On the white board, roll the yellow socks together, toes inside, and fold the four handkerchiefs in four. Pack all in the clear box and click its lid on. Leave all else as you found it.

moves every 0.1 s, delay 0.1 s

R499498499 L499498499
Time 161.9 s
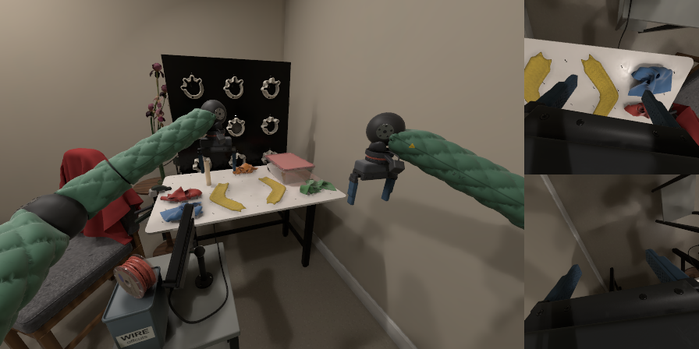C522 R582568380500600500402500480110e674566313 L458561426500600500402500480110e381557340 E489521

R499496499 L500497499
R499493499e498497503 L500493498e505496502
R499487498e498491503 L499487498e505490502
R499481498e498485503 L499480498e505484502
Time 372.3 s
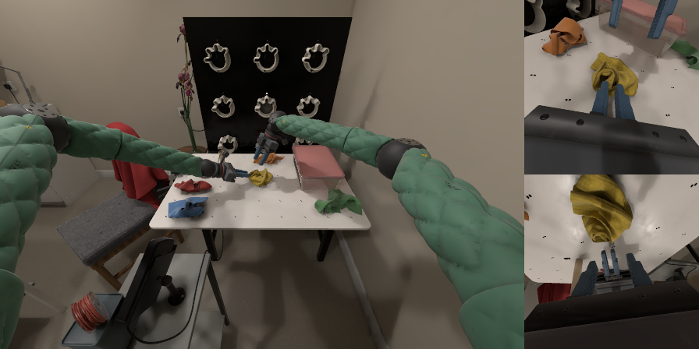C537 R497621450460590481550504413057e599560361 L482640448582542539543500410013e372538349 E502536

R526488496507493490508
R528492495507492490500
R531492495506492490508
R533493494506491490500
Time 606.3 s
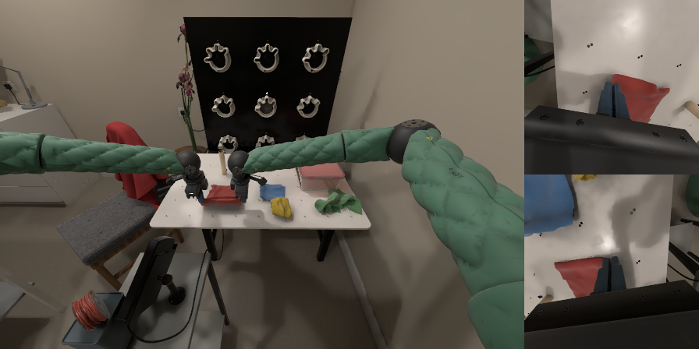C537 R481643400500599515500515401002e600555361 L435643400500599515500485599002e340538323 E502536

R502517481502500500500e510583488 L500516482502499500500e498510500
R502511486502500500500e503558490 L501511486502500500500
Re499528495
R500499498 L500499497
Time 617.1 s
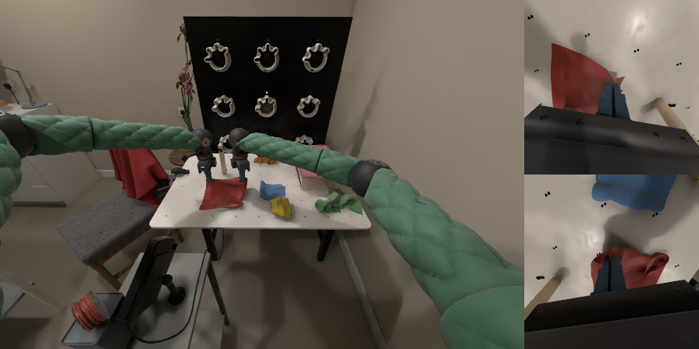C537 R477636433500600500545500411002e583579361 L437636431500600500495500600002e359537340 E502536

R506484500500482500500 L498486501
R505485501500482500500 L498487502
R505485501500482500500 L499487502500501500500
R505486502500482500500 L500488502
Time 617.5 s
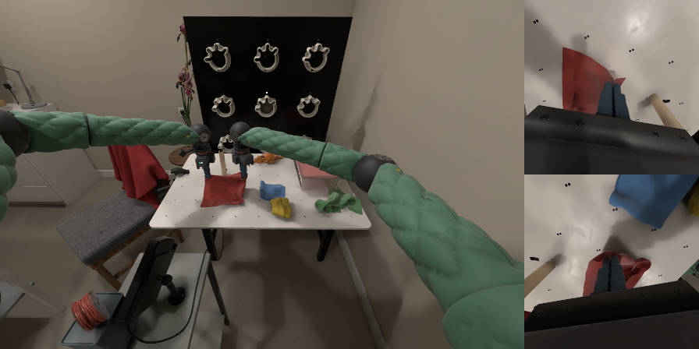C537 R479630433500600500566500424002e585575362 L436632432500600500497500600002e358535340 E502536

R505486502500481500500 L500488503
R504486502500481500500 L499488503500501501500
R503486502500481500500 L499487502
R503485502500481500500 L499486502
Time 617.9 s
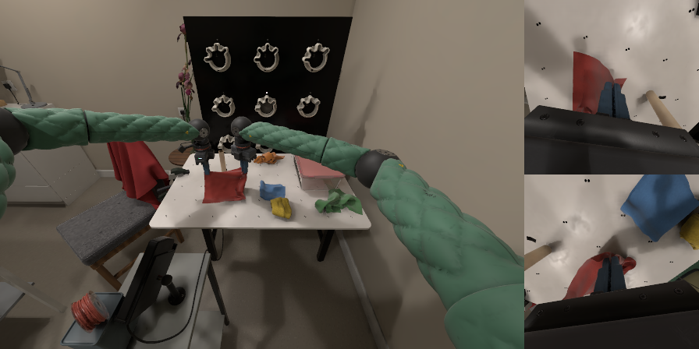C537 R480625435500600500585500448002e585571362 L436627434500600500498500600002e359533339 E502536

R503485502500481500500 L499486503
R503484502500481500500 L499486504
R503485503500482500500 L499486504500501500500
R503484503500481500500 L499485503
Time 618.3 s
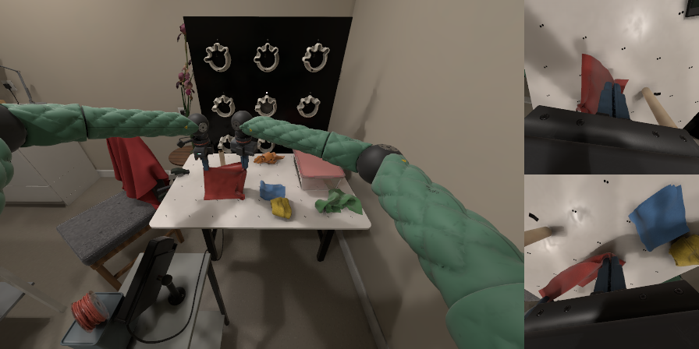C537 R481619436500600500596500472002e585568363 L435622436500600500499500600002e359532339 E502536

R503484503500481500500 L499485503
R504484503501481500500 L499485504
R504485504501481499500 L499486504
R504485504500481499500 L499486505
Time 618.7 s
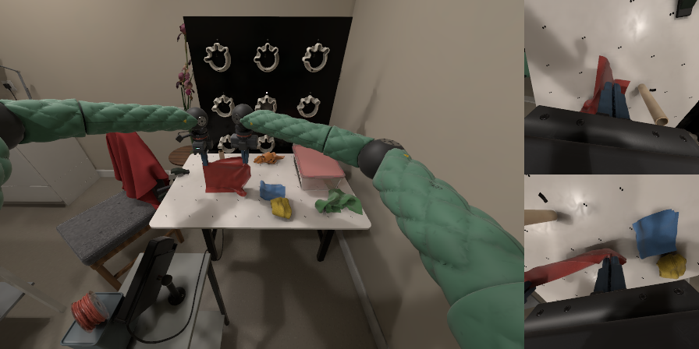C537 R482614438500600500600500496002e585564363 L435617437500600500499500600002e359530339 E502536

R503486504500481499500 L499487505
R503487504500481500500 L499487504
R503487504500481500500 L499487504
R503487504500481500500 L499488504500501500500
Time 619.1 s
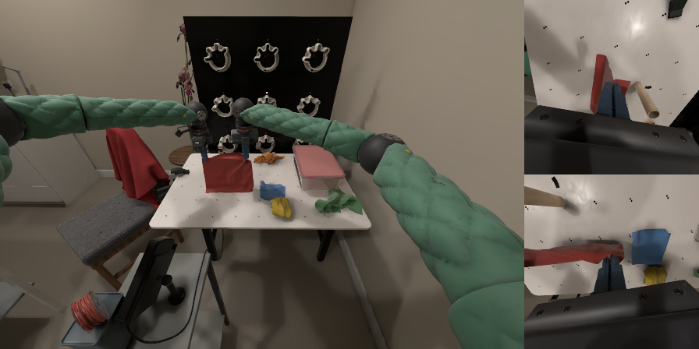C537 R482609440500600500597500523002e584560364 L435613440500600500499500600002e360529340 E502536

R503488504500481500500 L500489504e511499508
R502489504500480500500 L500489505
R502489504500480499500 L500489505
R502489505501479499500 L500490505
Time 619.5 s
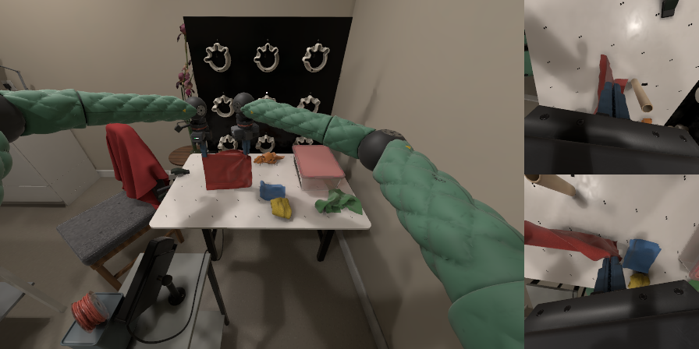C537 R483605442500600500587500549002e583557364 L434609442501600499500501600002e362526340 E502536

R502490505501479500500 L500489505
R502490505500480500500 L501489505
R502489505500480500500 L502489505
R501489506500480500500 L501490506
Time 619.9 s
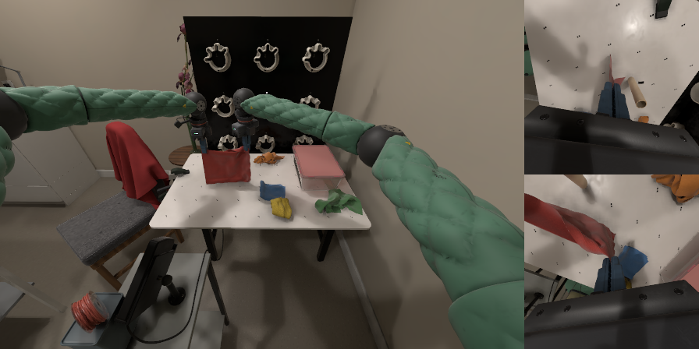C537 R483601445500600500569500572002e582554364 L434605445500600499500501600002e363525341 E502536

R502490506500480500500 L501490506
R502491505500480500500 L501490506
R502491505500479500500 L501490505
R502492505500479500500 L501491505
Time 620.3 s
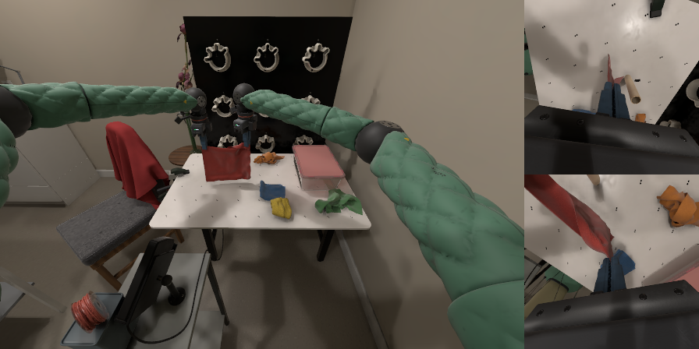C537 R483598448500600500545500589002e580552365 L434602447500600499500501600002e365524342 E502536

R502493504500480500500 L502492504
R501493503500480501500 L502493503
R501494502500480501500 L502494502
R501495501500479500500 L501495501
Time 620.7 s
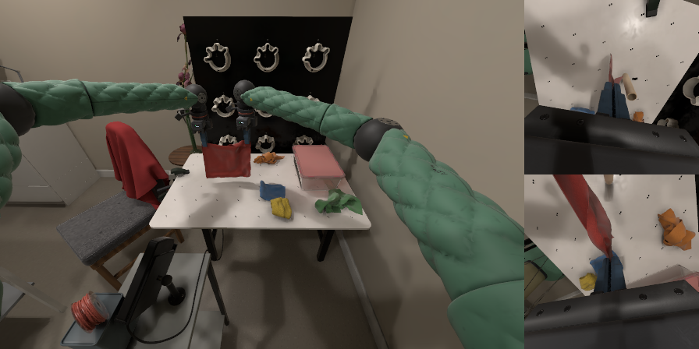C537 R484596450500600500518500598002e579550365 L435600449500600499500501600002e366524343 E502536

R501497500501480500500
R501498499500488500500 L500497500
R501498499500496500500
L501498499
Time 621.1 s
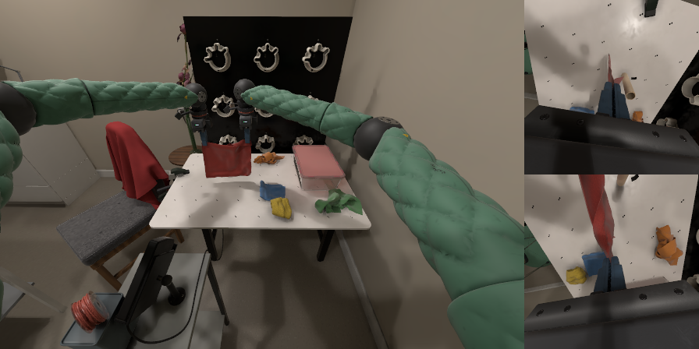C537 R484596450500600500500500600002e578550365 L434599450500600499500501600002e367524343 E502536

hold
hold
hold
hold
